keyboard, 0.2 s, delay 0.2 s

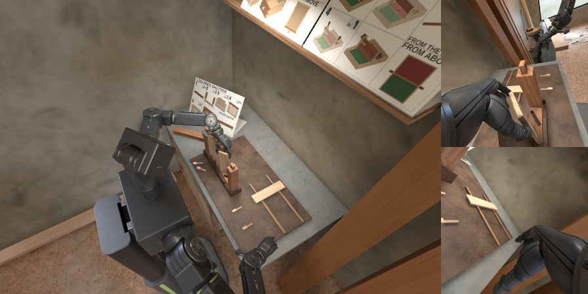R 159 1139 317, 31 94 14, 59 -31 75, 59, tips 13 -10 103, 13 85 105, 5 37 66, -9 33 63, -18 31 64. L -39 1027 765, -14 95 -29, -89 1 45, 42, tips 12 -2 105, 12 -76 106, 5 -36 62, -8 -34 56, -18 -33 50. Base. Camera 1278, -4 78 62, 100 5 0

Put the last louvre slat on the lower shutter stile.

R> f1 w6 q1 x6 thumb 0 5 1 index 0 -8 1 little 0 -1 -2 L> r7
